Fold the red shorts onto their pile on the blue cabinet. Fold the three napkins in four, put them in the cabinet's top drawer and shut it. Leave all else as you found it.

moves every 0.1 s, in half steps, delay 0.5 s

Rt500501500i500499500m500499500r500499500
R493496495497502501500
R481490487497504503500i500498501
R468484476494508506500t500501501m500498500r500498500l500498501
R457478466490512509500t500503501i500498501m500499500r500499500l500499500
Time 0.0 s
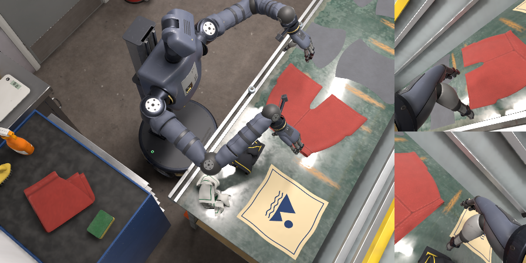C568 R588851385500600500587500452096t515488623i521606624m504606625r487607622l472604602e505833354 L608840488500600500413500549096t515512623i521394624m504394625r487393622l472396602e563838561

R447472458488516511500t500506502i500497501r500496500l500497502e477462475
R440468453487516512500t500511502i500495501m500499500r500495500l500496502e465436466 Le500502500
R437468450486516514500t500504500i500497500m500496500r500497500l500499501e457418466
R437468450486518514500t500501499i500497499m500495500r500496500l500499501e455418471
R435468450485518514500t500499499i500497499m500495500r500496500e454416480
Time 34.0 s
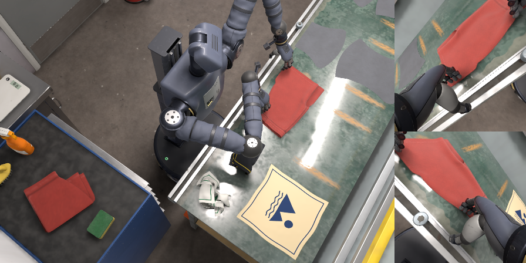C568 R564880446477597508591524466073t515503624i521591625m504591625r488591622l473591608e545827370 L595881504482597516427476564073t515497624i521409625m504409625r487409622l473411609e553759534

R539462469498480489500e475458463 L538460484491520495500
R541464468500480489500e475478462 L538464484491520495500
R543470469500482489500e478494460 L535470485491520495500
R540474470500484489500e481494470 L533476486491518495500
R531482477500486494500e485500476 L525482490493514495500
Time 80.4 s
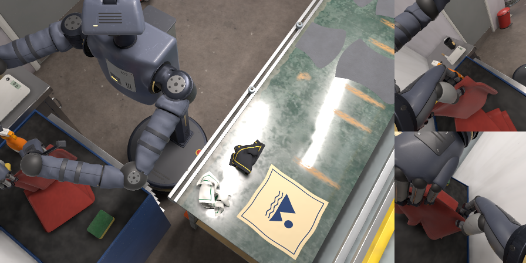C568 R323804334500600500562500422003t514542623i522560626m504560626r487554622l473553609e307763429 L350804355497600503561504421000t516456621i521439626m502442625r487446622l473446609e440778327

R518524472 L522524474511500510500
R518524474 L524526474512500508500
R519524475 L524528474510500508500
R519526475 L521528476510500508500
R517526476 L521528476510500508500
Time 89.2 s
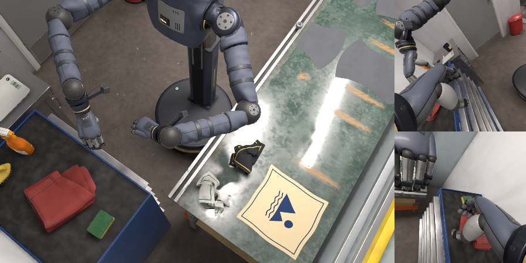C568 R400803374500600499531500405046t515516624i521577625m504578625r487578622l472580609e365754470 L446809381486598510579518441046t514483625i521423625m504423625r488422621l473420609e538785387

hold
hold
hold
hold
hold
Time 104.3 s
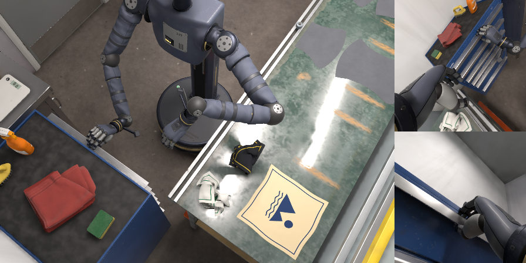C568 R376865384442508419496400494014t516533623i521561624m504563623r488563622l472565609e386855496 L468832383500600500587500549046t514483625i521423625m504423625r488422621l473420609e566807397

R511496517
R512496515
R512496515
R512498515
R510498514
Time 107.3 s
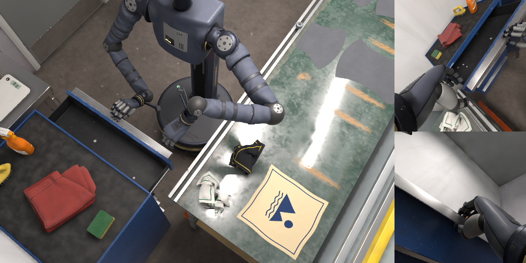C568 R401865418442508419496400494014t516534623i521562624m504563623r487563622l472565609e385861521 L468832384500600500587500549046t514483625i521423625m504423625r488422621l473420609e566807397

hold
hold
R506498508
R509498512
R512498515
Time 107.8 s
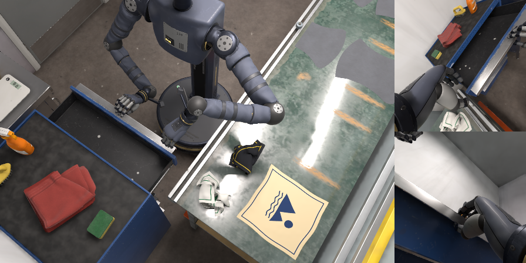C568 R404865423442507419496400494013t516534622i521562624m505563623r487563622l472565609e385862524 L468832384500600500587500549046t514483625i521423625m504423625r488422621l473420609e566807397

R512498515
R512498515
R512498515
R512498515
R512498515
R510498514
R510498514
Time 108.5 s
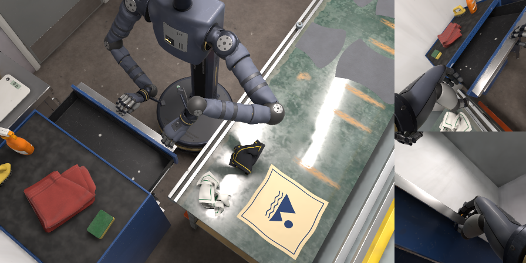C568 R405865425442507419496400494013t516534622i521562624m505563623r487563622l472565609e385862525 L468832384500600500587500549046t514483625i521423625m504423625r488422621l473420609e566807397

R510498514
R512498515
R512498515
R512498515
R512498515
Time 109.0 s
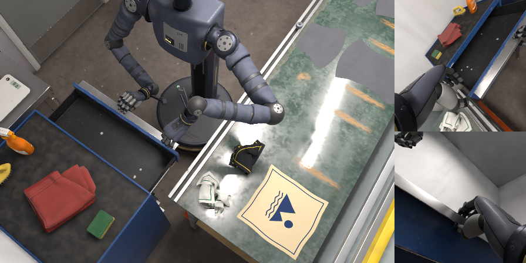C568 R407865427442507419496400494013t516534622i521562624m505563623r487563622l472565609e386862527 L468832384500600500587500549046t514483625i521423625m504423625r488422621l473420609e566807397

R512498515
R510498514
R510498514
R512498515
R512498515
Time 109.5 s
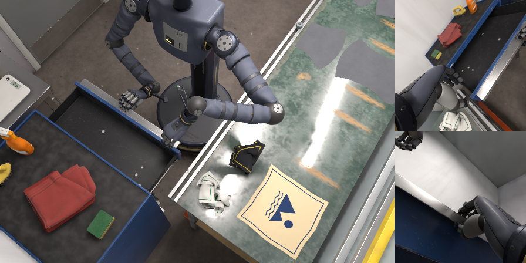C568 R409865430442507419496400494013t516534622i521562624m505563623r487563622l472565609e386863528 L468832384500600500587500549046t514483625i521423625m504423625r488422621l473420609e566807397

R512498515
R512498515
R512498515
R510498514
R510498514
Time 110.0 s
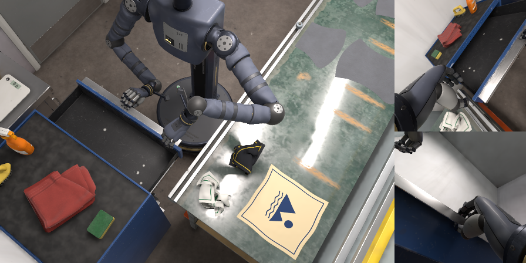C568 R411865432442507419496400494013t516534622i521562624m505563623r487563622l472565609e387863529 L468832384500600500587500549046t514483625i521423625m504423625r488422621l473420609e566807397

R512498515
R512498515
R512498515
R512498515
R512498515
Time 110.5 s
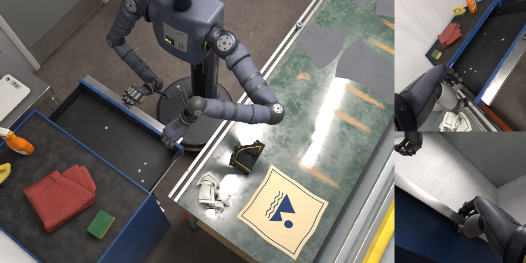C568 R412865435442507419496400494013t516534622i521562624m505563623r487563622l472565609e387863531 L468832384500600500587500549046t514483625i521423625m504423625r488422621l473420609e566807397

R512498515
R510498514
R510498514
R510498514
R509498512
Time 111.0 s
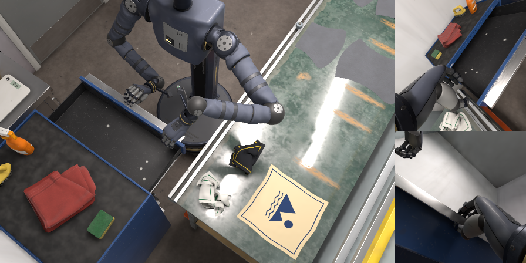C568 R414865437442507419496400494013t516534622i521562624m505563623r487563622l472565609e388864532 L468832384500600500587500549046t514483625i521423625m504423625r488422621l473420609e566807397

hold
hold
hold
R501498503500500500500
hold
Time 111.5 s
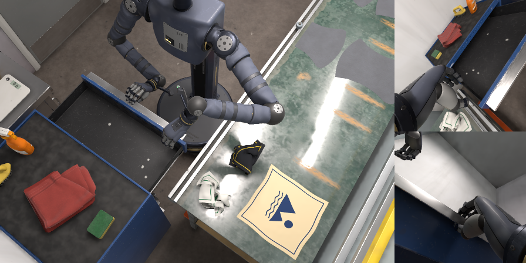C568 R416865439442507419496400494013t516534622i521562624m505563623r487563622l472565609e389864534 L468832384500600500587500549046t514483625i521423625m504423625r488422621l473420609e566807397

Rt502526489i499488496m500496498
hold
Rt503532484i499484494m500494497
Rt504533484
Rt504535482i499481493m500492497r500498500l500498500
hold
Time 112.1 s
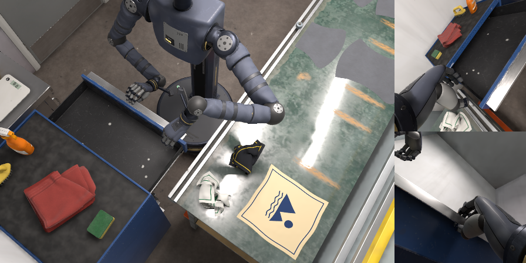C568 R416865439442506419497400495013t516534622i521562624m505563623r487563622l472565609e389864533 L468832384500600500587500549046t514483625i521423625m504423625r488422621l473420609e566807397

Ri500481493r501494498
Rr501493498
Rt504530486i501485495m500494498r500495498
Rt503524490i499489496m500496499r500497499
Rt501515495i499494498m500498499r500498499
Rt500503500i500499500m500499500r501500500
R501500503t500499500i501501500m500501500r500501500l500501500
Rr500502500l500502500
Ri500501500
hold
Rt500499499i500503500m500503500r500503500l500503500
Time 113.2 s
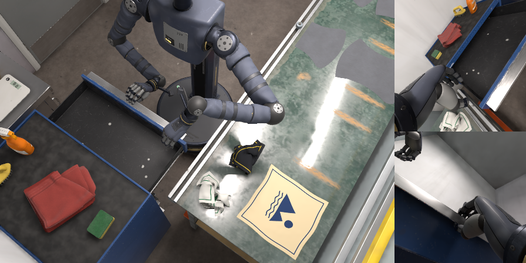C568 R416865439442506419497400495013t516534623i521561624m504562623r488562622l472563609e389864533 L468832384500600500587500549046t514483625i521423625m504423625r488422621l473420609e566807397

Ri500504500l500503500
Rm500503500
Ri499500500m500500499
Rt499494501i500503501m500504501r500507500l500508500
Rt499492502i500504501m500505502
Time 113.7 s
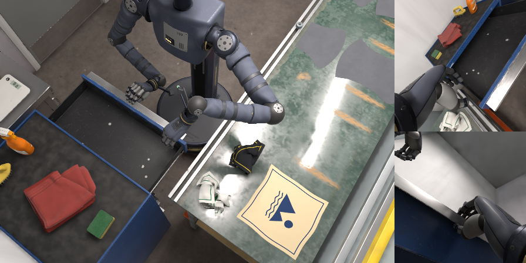C568 R416865440442507419496400494017t516531623i521563624m504563623r488564622l472565609e389864534 L468832384500600500587500549046t514483625i521423625m504423625r488422621l473420609e566807397

Ri500505501m500506502
Rt500495501i500504500
Rr500501500
Ri500502500
Rt500496500i500504500m500504500r500503500l500503500
Rr500503500
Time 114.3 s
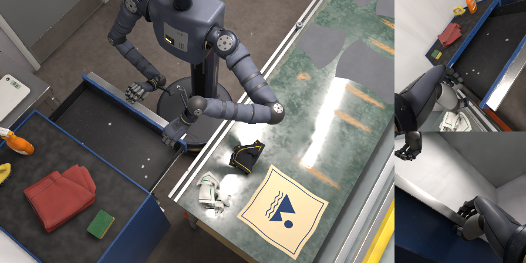C568 R416865440442507419496400494028t516526623i521569625m504569624r488571622l472574609e389864534 L468832384500600500587500549046t514483625i521423625m504423625r488422621l473420609e566807397

hold
hold
Rt500496500i500503500m500503500r500504500l501504500
hold
Rr500503500
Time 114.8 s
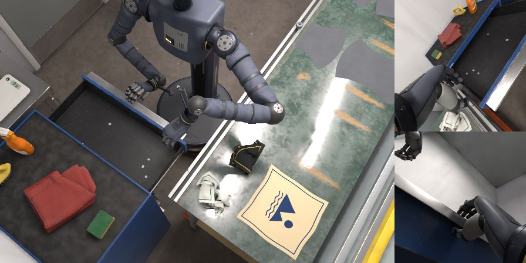C568 R416865440442507419496400494040t515520624i521574625m504574625r488575622l472577609e389864534 L468832384500600500587500549046t514483625i521423625m504423625r488422621l473420609e566807397

hold
Rt500497500i500504500m500504500r500503500l500503500
hold
hold
hold
R506498508501500498500t500499500r500501500l500501500
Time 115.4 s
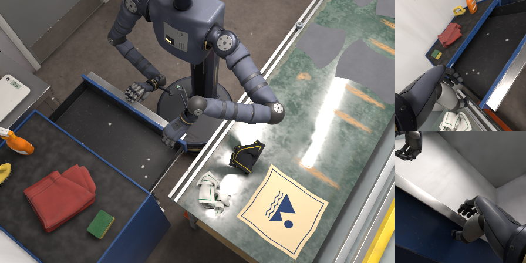C568 R416865440442507419496400494049t515515624i521578625m504579625r488580622l473582609e389864534 L468832384500600500587500549046t514483625i521423625m504423625r488422621l473420609e566807397

R521496531503500499500t500499500
R531490543l499500500
R529478538l500499500
R517458523t500501500i500499500m500499500r500499500l500498500
R504432508
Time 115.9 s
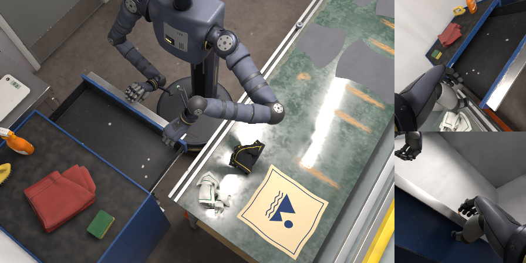C568 R416865440442507419496400494055t515512624i521582625m504582625r488582622l473585609e389864534 L468832384500600500587500549046t514483625i521423625m504423625r488422621l473420609e566807397

R496418499t500502500m500500501r500498500l500498500
R496422494501500498500t500509499i500496500m500499500l500499500e484492492
R491436488506500496500t500502500i500499500m500500501
R478454477514500490500t500499500m500498500
R461468465521500484500m500499500
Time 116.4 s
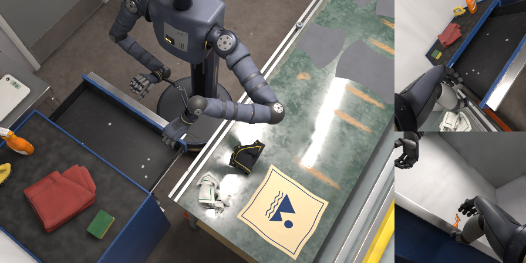C568 R422858448442509419495400492056t515511624i521582625m504582625r488583622l472584609e390864539 L468831384500600500587500549046t514483625i521423625m504423625r488422621l473420609e566807397

R447474452523500483500
R436478441523498483500e468480472
R427480436523498483500e460474464
R423482437523500483500e460472463
R426486444525502483500e463472466
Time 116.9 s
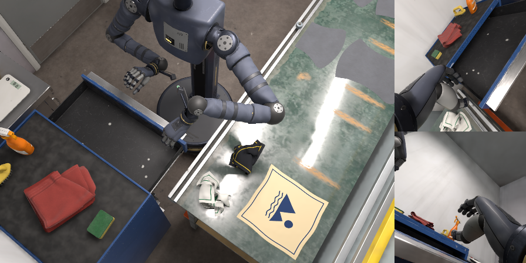C568 R418841444442519420489402485051t515515624i521580625m504581625r488581622l472583609e386862538 L468832384500600500587500549046t514483625i521423625m504423625r488422621l473420609e566807397

R435488456525500483500t500501500r500499500e466470471
R448490473525498483500e467470480
R459492485525498483500t500502500i500499500l500499500e467468486
R465492492527496484500t500501500m500499500
R466492494527494484500t500502500r500499500l500499500
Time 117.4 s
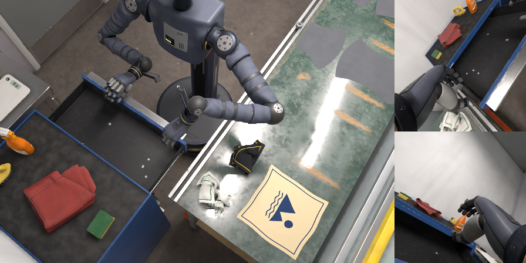C568 R400837428448545427474411464052t515513624i521580625m504580625r488581622l472583609e378857531 L468832384500600500587500549046t514483625i521423625m504423625r488422621l473420609e566807397

R467494497526494486500t500507500i500496500m500498500l500499500
R469496498526494486500t500502500i500499500m500499500r500498500l500499500
R469496498526492486500t500508499i500496500m500497500l500499500
R470494500527492484500t500498500i500500501m500499500l500499500
R472494501525494483500m500499500r500499500l500499500
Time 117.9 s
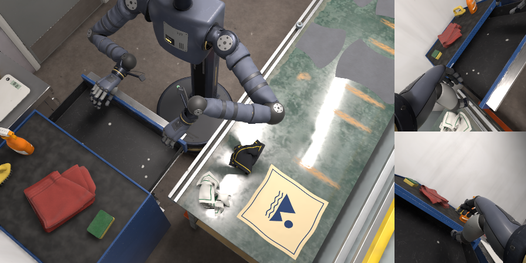C568 R388835423459568440463427443051t515514624i521580625m504580625r488580622l472582609e369848525 L468831384500600500587500549046t514483625i521423625m504423625r488422621l473420609e566807397

R473496499526494486500i500501500m500499500r500499500l500498500
R473498499526492486500i500499499
R474496501526492486500t500501500r500498500e479462493
R475496504527494484500t500501500i500499500m500499500
R477496505524494485500l500499500
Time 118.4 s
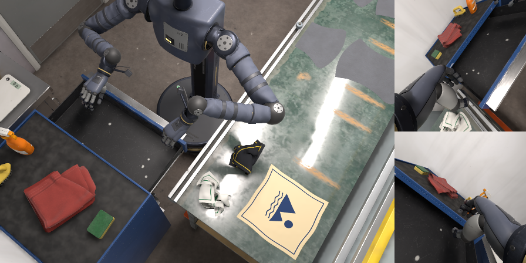C568 R381835423471584455459447426041t515521624i521576625m504577625r488579622l472581609e361838524 L468832384500600500587500549046t514483625i521423625m504423625r488422621l473420609e566807397

R480498503522494486500t500507499i500497500m500498500
R482500502521494488500t500502500i500499500m500499500l500499500
R489498502516496491500t500507500i500496500m500498500
R493498502510498495500t500497501i500501500m500500501
R497500501m500501500
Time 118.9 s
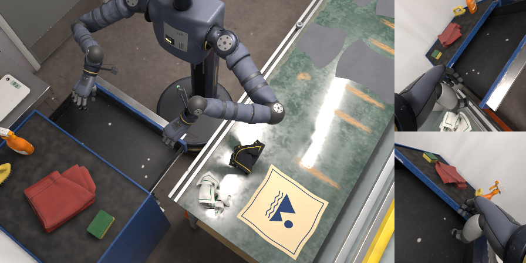C568 R374834424488597478458475413044t515518624i521576625m504576625r488576622l472579609e355829521 L468831384500600500587500549046t514483625i521423625m504423625r488422621l473420609e566807397

Rm500501500
hold
hold
B500500501
B501500505
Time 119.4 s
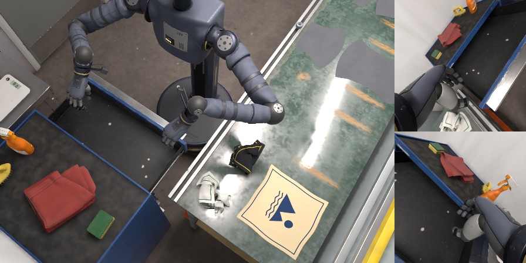C568 R371834425496600492461491409038t515522624i521574625m504575626r488576622l472578609e354825518 L468832384500600500587500549046t514483625i521423625m504423625r488422621l473420609e566807397

B501500512
R500500500 B502500520
B503500526
L503500499 B504500533
R501500498 B504500539
B505500545
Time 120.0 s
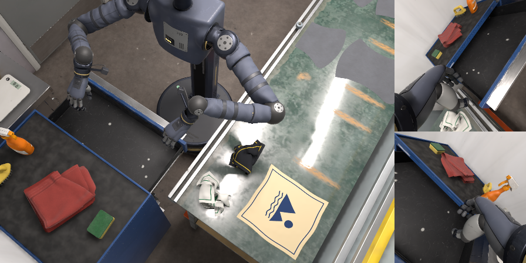C568 R371834424496600492461491408042t515519625i521575625m504575625r488576622l472578609e354825517 L469831384500600500587500550046t514483625i521423625m504423625r488422621l473420609e567807397

R503500499 L502500501 B505500551
B506500557
B507500562
B507500566
R501498498500498500500 B507501571
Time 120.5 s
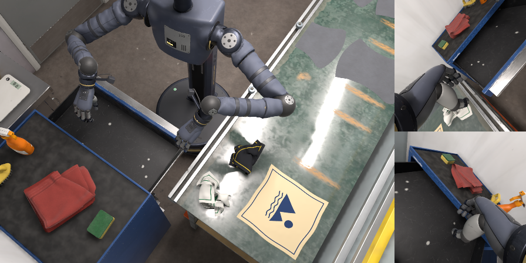C568 R382834409497600492473491404042t515519625i521575625m504575625r488576622l472578609e353825502 L484831381500600500580500560046t514483625i521423625m504423625r488422621l473420609e578807405

R502498501 L502500501 B508501574
B509501577
L502500501 B509501579
B509501582
B509501583
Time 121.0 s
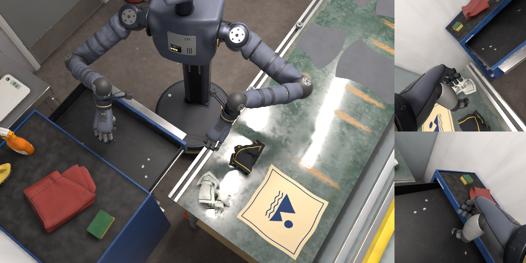C568 R406834385499600491495491400042t515519625i521575625m504575625r488576622l472578609e357825470 L512832381500600500564500577046t514483625i521423625m504423625r488422621l473420609e597807425

B509501584
B509501585
B509501584
B509501583
B509501581
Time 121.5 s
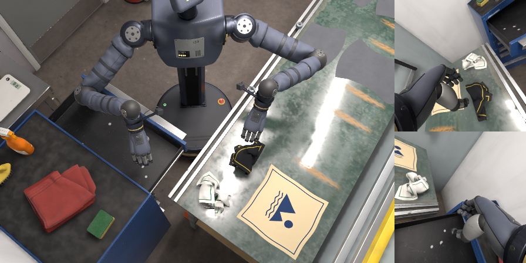C568 R446834363502600492526491404042t515519625i521575625m504575625r488576622l472578609e373825430 L548832390500600500539500592046t514483625i521423625m504423625r488422621l473420609e616807457

B508501580
B508501577
B508501574
B508501570
B507501566
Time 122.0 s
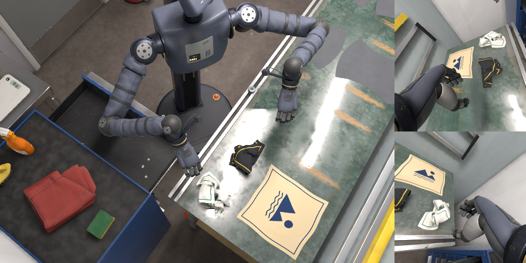C568 R493834353504600493555491417042t515519625i521575625m504575625r488576622l472578609e403825394 L581832411500600500508500600046t514483625i521423625m504423625r488422621l473420609e624807497

B506501561
B506501556
L498498499 B505501551
B505501545
R498500499 B504501539
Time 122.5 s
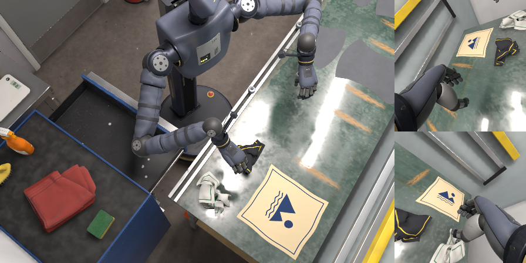C568 R535834357506600494576491435042t515519625i521575625m504575625r488576622l472578609e438825371 L604832438500600500480500598046t514483625i521423625m504423625r488422621l473420609e621807533

B503501532
B502501525
R496500499 B502501519
L499500497 B501501513
R499500497500502500500
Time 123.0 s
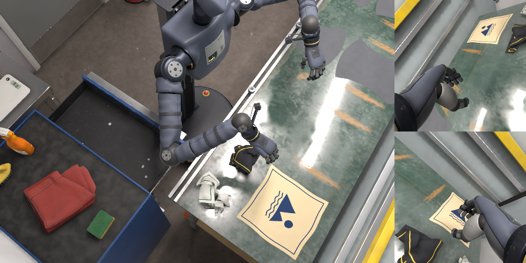C568 R563834367507600495587491451042t515519625i521575625m504575625r488576622l472578609e466825361 L614831460500600500461500592046t514483625i521423625m504423625r488422621l473420609e612807557

hold
hold
hold
hold
R489506502500496500500r500499500 L496504492 B500500500
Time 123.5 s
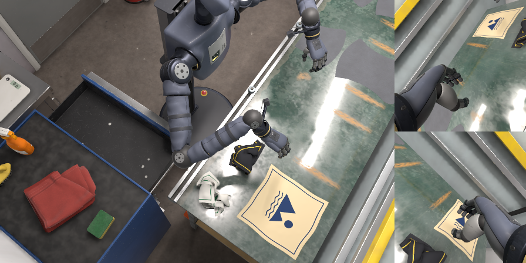C568 R572834372508600496590491458042t515519625i521575625m504575625r488576622l472578609e479825359 L617832468500600500454500589046t514483625i521423625m504423625r488422621l473420609e607807567

R473512503499492502500t500502500l500499500 L493510485500502500500i500501500l500501500
R457518502501486503500t500501500i500499500m500499500 L485516476
R446524502501482503500i500501500m499500500r500499500l500498500 L483520471500504500500t501499500m500501500r500501500
R440530507501480503500t500505499i500498500m500498500r500499500l500499500 L480524465i500501500
R438536508501478503500t500501500r500498500l500499500 L481526464500504500500r500502500l500501500
R440540507501476504500t500505499 L481526464500504500500t500494499i500503500m500502500
